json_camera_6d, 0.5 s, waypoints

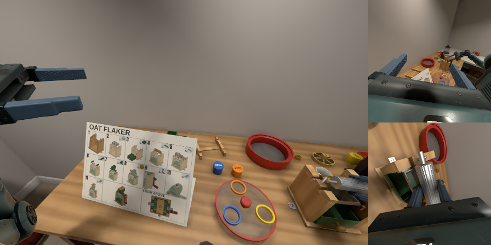R 492 181 400, 6 10 99, 15 -98 9, 35. L -190 -63 245, 90 -18 40, 43 60 -68, 110. Base. Camera 1436, 0 -83 -56
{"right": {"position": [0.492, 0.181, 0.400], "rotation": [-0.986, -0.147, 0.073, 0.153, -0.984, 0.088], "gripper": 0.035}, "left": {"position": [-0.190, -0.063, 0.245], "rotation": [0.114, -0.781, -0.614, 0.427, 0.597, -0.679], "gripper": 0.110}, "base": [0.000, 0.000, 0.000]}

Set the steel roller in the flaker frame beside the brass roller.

{"right": {"position": [0.496, 0.198, 0.410], "rotation": [-0.990, -0.090, 0.109, 0.101, -0.990, 0.095], "gripper": 0.000}, "left": {"position": [-0.190, -0.063, 0.244], "rotation": [0.113, -0.781, -0.614, 0.427, 0.597, -0.680], "gripper": 0.110}, "base": [0.000, 0.000, 0.000]}
